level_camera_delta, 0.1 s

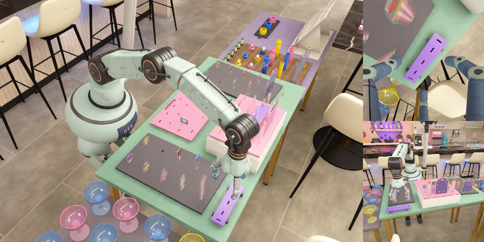R 177 907 650, -1 100 0, 90 1 -44, 87, tips 0 -52 146, 45 26 147, -45 26 147. Base. Camera 1019, 1 69 72, 100 -1 0

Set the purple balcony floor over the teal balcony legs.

R508537480499507499499t500500500i500500499m500500500 B500500500
